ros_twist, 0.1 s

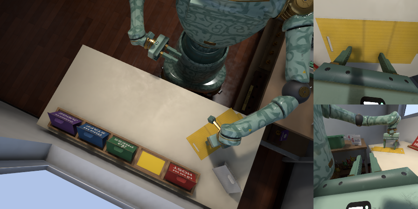R 301 -135 116, 29 96 -1, 95 -29 14, 24. L 598 128 14, 0 1 -100, -59 80 1, 79. Base. Camera 749 -118 1062, -22 -5 -97, -25 97 0

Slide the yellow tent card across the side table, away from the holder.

right_twist: {linear: {x: -0.012, y: 0.037, z: -0.008}, angular: {x: 0.00, y: 0.00, z: 0.00}}
right_gripper: {position: 0.024}
left_twist: {linear: {x: -0.035, y: -0.039, z: 0.000}, angular: {x: 0.00, y: -0.02, z: 0.24}}
left_gripper: {position: 0.080}
cmd_vel: {linear: {x: 0.000, y: 0.000}, angular: {z: 0.00}}
